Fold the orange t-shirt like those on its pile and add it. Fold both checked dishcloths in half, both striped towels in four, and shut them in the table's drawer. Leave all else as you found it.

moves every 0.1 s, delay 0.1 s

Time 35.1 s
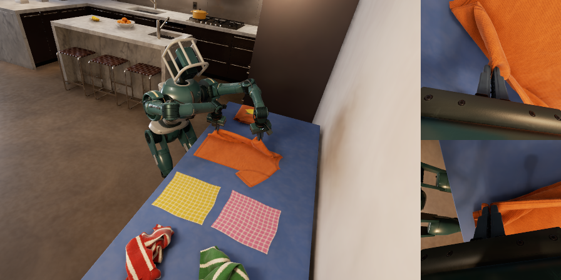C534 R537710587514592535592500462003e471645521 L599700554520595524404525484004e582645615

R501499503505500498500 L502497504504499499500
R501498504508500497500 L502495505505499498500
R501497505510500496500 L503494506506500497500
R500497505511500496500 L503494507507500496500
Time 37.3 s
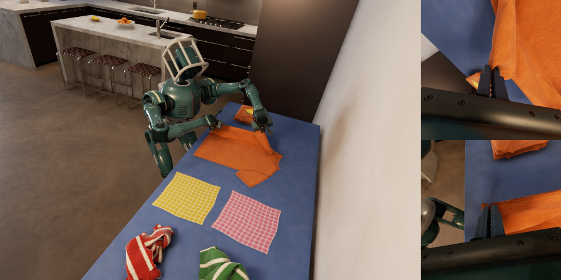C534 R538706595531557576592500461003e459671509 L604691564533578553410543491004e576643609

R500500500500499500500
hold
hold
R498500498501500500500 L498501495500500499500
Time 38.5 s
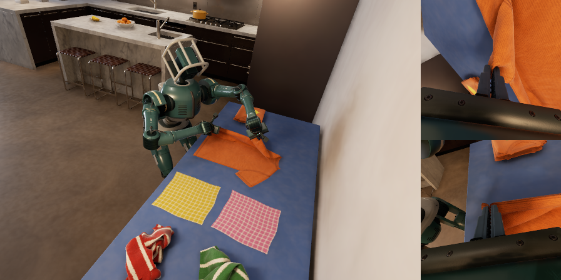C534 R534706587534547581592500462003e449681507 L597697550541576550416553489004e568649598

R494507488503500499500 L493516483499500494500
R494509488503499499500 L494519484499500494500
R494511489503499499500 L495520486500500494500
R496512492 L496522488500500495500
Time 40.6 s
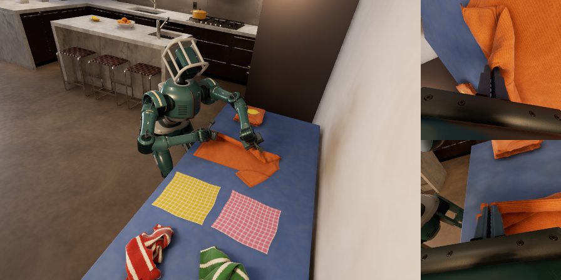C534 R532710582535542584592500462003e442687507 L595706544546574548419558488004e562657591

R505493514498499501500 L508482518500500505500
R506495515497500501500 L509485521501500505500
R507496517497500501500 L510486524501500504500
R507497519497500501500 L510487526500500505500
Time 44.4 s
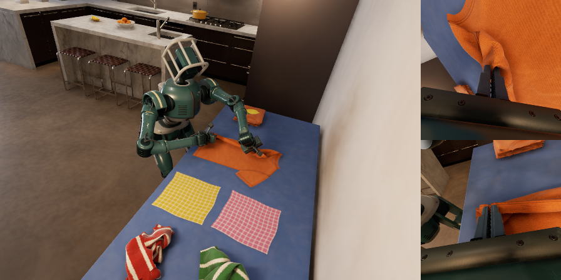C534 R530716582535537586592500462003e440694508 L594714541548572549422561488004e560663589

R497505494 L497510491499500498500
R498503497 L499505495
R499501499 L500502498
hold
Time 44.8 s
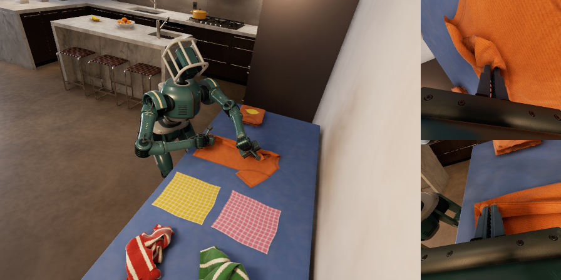C534 R529718580535537586592500462003e438695508 L592718538550572549423562487004e554670585

hold
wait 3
R499500500500500500510 L500500498499500499510
R498500499500500500514 L500500496497501498511
R498501498 L500500495496501497500
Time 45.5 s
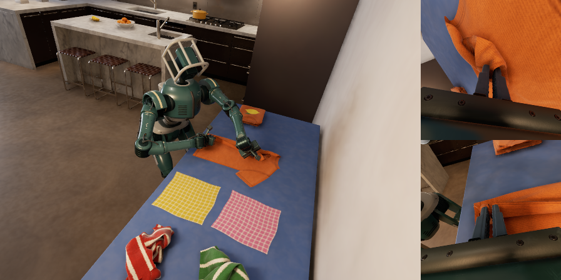C534 R529718580535537586592500462012e437695508 L592718537550572548423563487012e554670585

R499501497500500500510 L500500496497501497508
R499501497 L499501496497501497500
R499500497500500500509 L500500496497501497507
R499500497 L500500496497501498500
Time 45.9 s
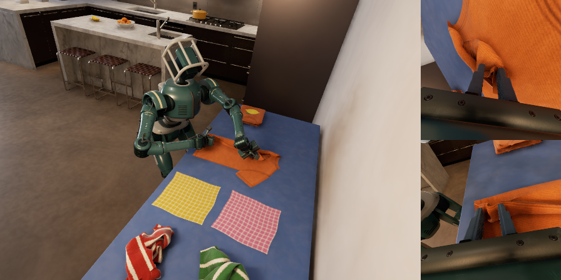C534 R528718579535537586592500462030e436695508 L592718535554572543426565484027e555667586

R498501496500500500504 L499500495497501498505
R496500492499500500500 L498499494496501498500
R495499488499500500503 L497499493496502498505
R495499486499500500500e492492498 L497499492495503499500
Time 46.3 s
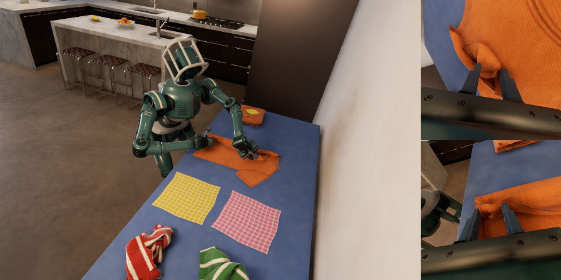C534 R527718576535538585592500462042e435695508 L591717533557573538428567482039e556666586

R495500485499500501503e492492498 L497499492495503499505
R495499485498500501500e492495499 L498498492495502498500
R495498486498500501500 L497497492495502499500
R495492487494500502500 L494492495495503502500
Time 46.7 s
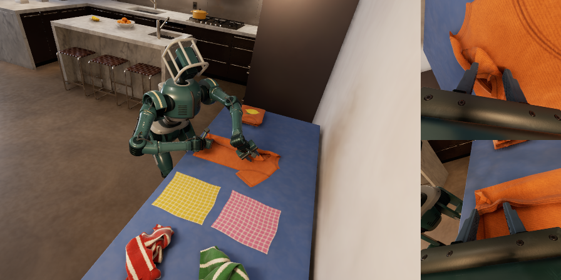C534 R524718570535540585592500462045e431692508 L590717530560574530428567480045e556663587

R496484489490500503500 L493486500496503505500
R497480490489500504500 L492483502496503507500
R497480489489500505500 L491483501495504507500
R497480489489500505500 L491483501495504506500
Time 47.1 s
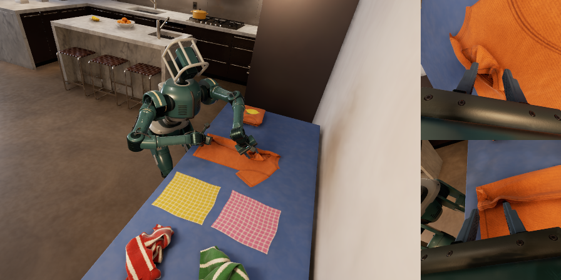C534 R522711564533553578592500461045e430685506 L587711529555580522422559479045e560657590

R497482491490500504500 L492484502496503506500
R499489494493500502500 L495490501498502504500
hold
R500500500
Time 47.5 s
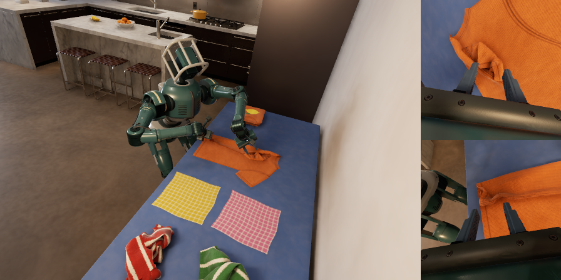C534 R521705561530565570592500461045e431676506 L584705530550585516417553480045e564650595

hold
L500500500499500501500
R500501500501501502500 L501501501498498502500
R500501501502503504500 L502501503497497503500
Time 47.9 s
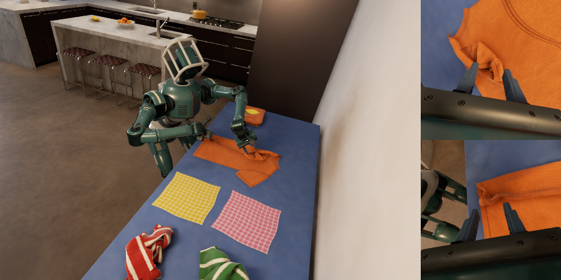C534 R521705561529564571592500461045e431676506 L584705530549585516417552479045e565650595

R501501502502506506500 L503502504495496505500
R501501502502507507500 L503502504494495506497
R501502502502508508500 L504502505493494507500
R501502502502510509497 L504503506492493509500
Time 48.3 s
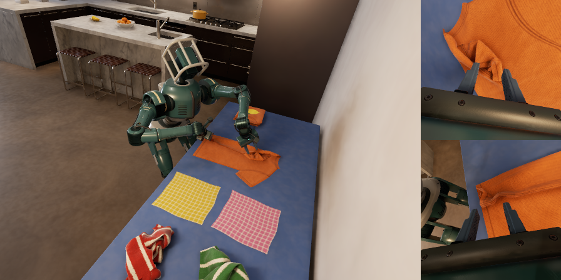C534 R521706562530565570588511453045e431675506 L585706532541590512415543470042e569650599

R501502503503511511500 L504503507491492510500
R501502503503511512500e501489500 L505503507490491510500
R501502503503512512500 L505503507489491511500
R501502503503512513500 L505503507489491511500
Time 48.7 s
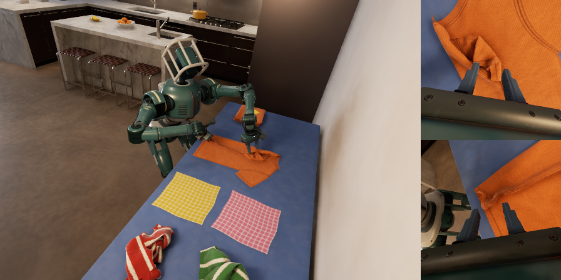C534 R522707563530567568575527440042e432672506 L587707534526597503414524454042e577650606

R501502503504512513500 L505503507490491511500
R501502503504513512497 L506503506490491511497
R501502503503513512500 L506503506489491511500
R501502503503512512500 L505502507489490511500
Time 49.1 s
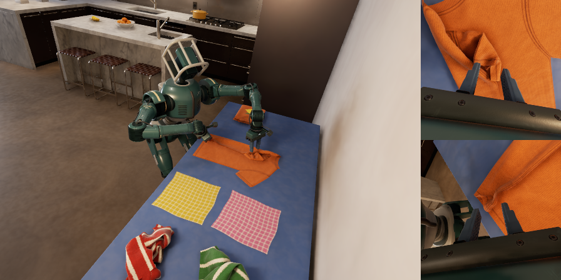C534 R522708564531568566556544429039e433669506 L590708537509599490419501441039e586652616

R501503503503512513500 L506502507489490511500
R501502503503512513500 L506502506490491511500
R501502503503512512500 L506501506490491511500e511507525
R501502503504512512497 L506501506489491510497
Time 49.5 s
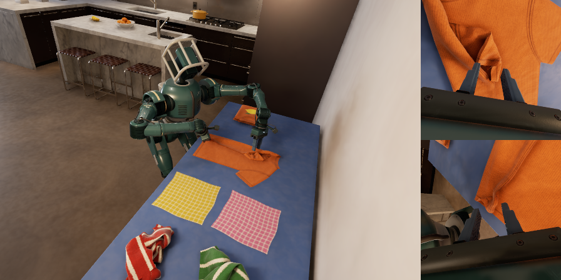C534 R523708566530571564532556424039e434666506 L592709540494597475431478431039e593656627

R501502503504512512497 L506501506489491510500
R501503503503512513500 L506501506489491511500
R501502503503512513500 L506501506489491511500
R501502503503512512500 L506500506490492511500
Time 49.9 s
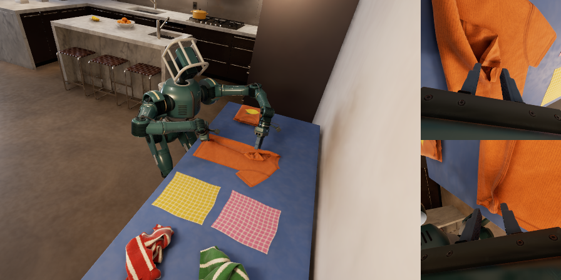C534 R523710567528572563506564424036e436663506 L595709542483589458446456428036e598660639

R500502503503511511500 L506500506491492510500
R500502503503510510500 L505500505492493509500
R500502502502508508500 L505500504492494507500
R501501502502507507500e503491502 L504500503493495506497
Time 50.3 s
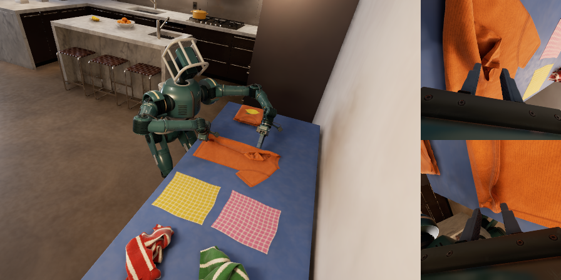C534 R523711568527574562483567428036e438660507 L598709545476580445463440430036e601665649

R500501502502506506500 L503500503495496505497
R500500501501504504500 L503500502497496504500
R500500500500502502500 L502500501498498502500
R500500500500501501500
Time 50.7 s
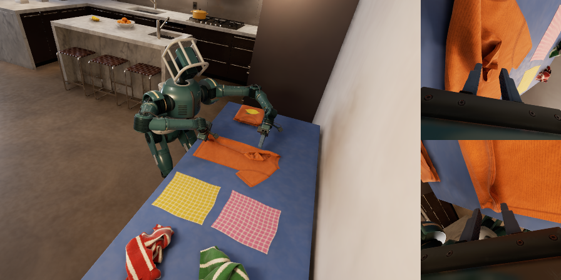C534 R524711569526574562472567431036e440657508 L599709546474574438472433432033e601668654

hold
hold
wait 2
R501503502 L499503498
R502505505 L498506496
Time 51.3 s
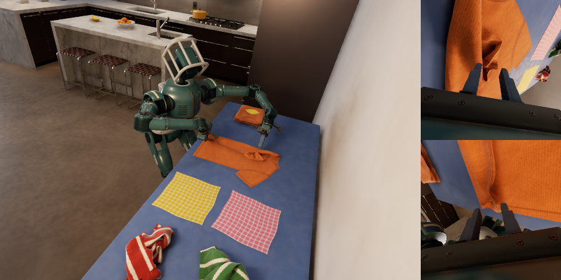C534 R524711569526574562471567431036e440657508 L600709546474574437472432432033e601669654

R503508507 L497509494
R503510508 L496510493
R504511508 L496511492
R504510508 L497511491
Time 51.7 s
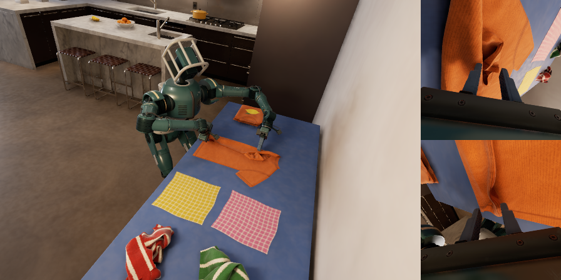C534 R525715572526574562471567431036e443658508 L598713543474574438472432432033e601670652

R504510508 L497511492
R503510509 L496511493
R503508508 L497508493
R502506505 L498506495
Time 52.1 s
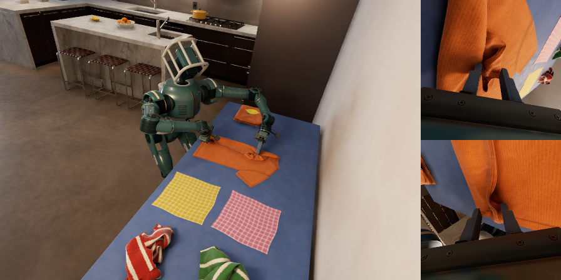C534 R527719576526574562471567431036e447659508 L596718540474574438472432432033e601672649

R501504502 L499505498
hold
R500501500
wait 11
R500501500500500500490 L499504499500500501493
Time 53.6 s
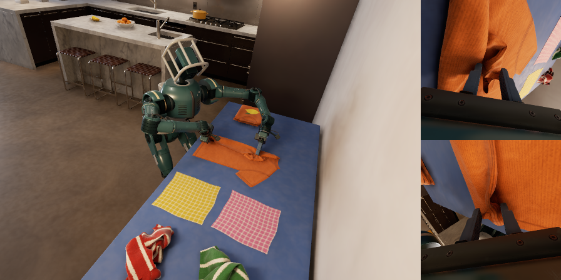C534 R527720577526574562472567431035e449659508 L596718539474573437472432432033e601672648

hold
L500503500501500500500
L500501500
hold
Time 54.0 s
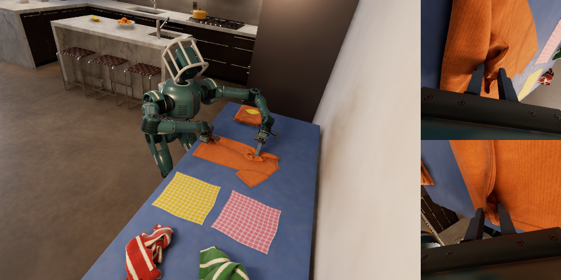C534 R527720577526574562472567431025e449659508 L596719539474574438472432432025e601672647

R500500499500500500491 L500502500500500500492
L500501500
R500500500
hold
hold
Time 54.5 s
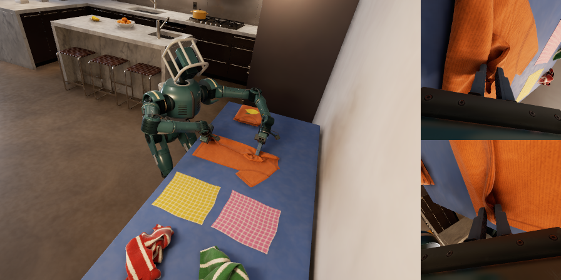C534 R527720577526574562472567431016e448659508 L596719539474574438472432432017e601672647

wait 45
R500500500500500500493 L500500500500500500491
hold
hold
L500499500
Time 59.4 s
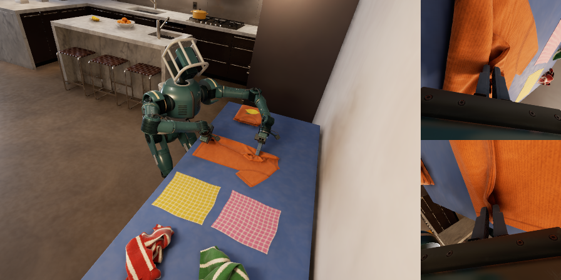C534 R527720577526574562472567431009e448659508 L596719539474574438472432432007e601672647

L500499500500500500503
hold
hold
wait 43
R500500500500500500495 L500500500500500500495
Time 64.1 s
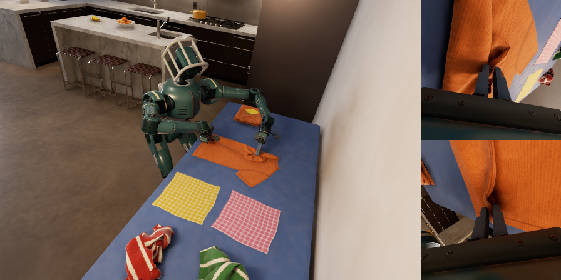C534 R527720577526574562472567431009e448659508 L596719539474574438472432432009e601672647

L500500500500500500495
hold
hold
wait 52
L501494500504500499509
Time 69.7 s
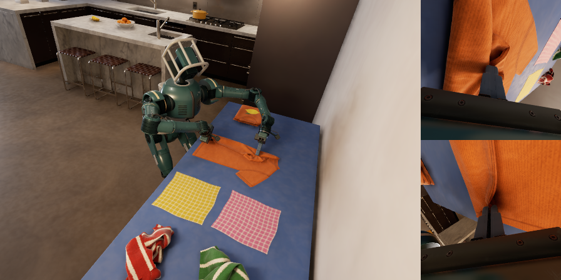C534 R527720577526574562472567431003e448659508 L596719539474574438472432432000e601672647

L502488500508500497519
L501484500511500496500
L501483502513500495521e495477481
L502482503515500495500e493476479
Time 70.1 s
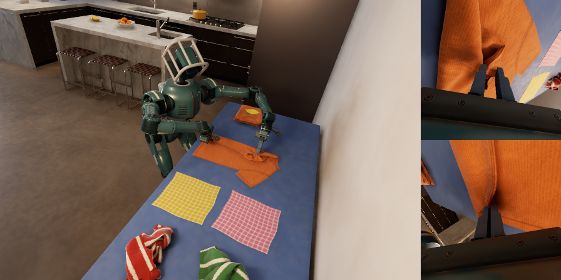C534 R527720577526574562472567431003e448659508 L596713539478582448469443424022e600667643

L502484504514500495509e492478479
L501488503512500495500
L501491502509500496500
L501495501505500498500
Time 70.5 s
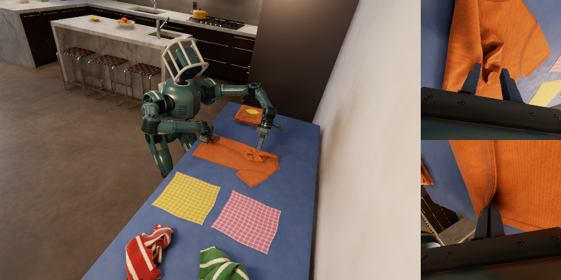C534 R527720577526574562472567431003e448659508 L597707540485592465465462415036e597658635

hold
hold
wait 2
L499501500499502499500
L499501500498505498500
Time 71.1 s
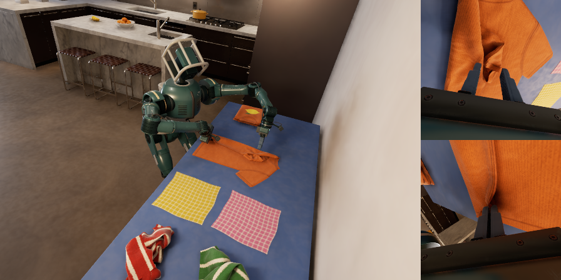C534 R527720577526574562472567431003e448659508 L597706540486593467464464414036e596656633

L499501500497507496500
L499501500496509495500
L499501500495510495500
L499502499495512495500
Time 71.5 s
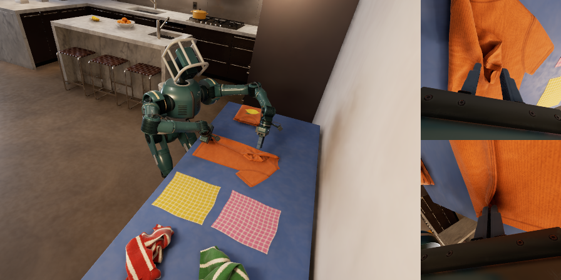C534 R527720577526574562472567431003e448659508 L597707540488592464452462421036e596657635

L498503499494513493500
L498503500493514493500
L498502500493515493500
L498502499493515492500
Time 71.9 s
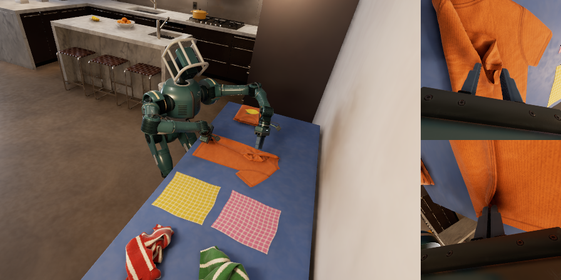C534 R527720577526574562472567431003e448659508 L596708540488589457433461437036e598659639

L497502499493515492500
L497503500494515493500
L497503500494515493500
L497502500493515492500
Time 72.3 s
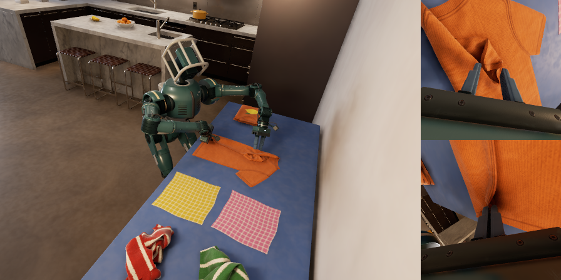C534 R527720577526574562472567431003e448659508 L595709540488586450417464458036e599662642

L498502500493515492500
L497503500493516493500
L497502499493515493500
L496503500493515493500
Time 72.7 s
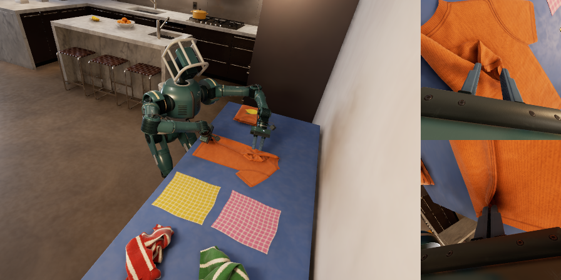C534 R527720577526574562472567431003e448659508 L594710540485581444406471483036e600665646

L497502500493515493500
L497502500493515493500
L496502500493515492500
L497503500493515492500
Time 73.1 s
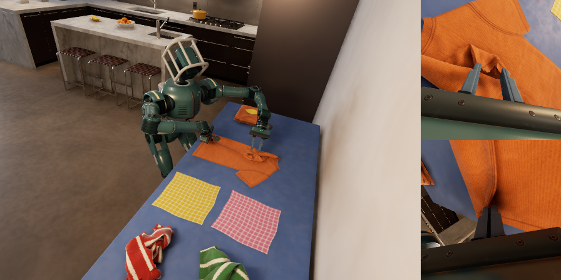C534 R527720577526574562472567431003e448659508 L592711540480577439402481508036e601669648

L497502500494514493500
L497502500495512494500
L497502500495511495500
L498501500496509496500
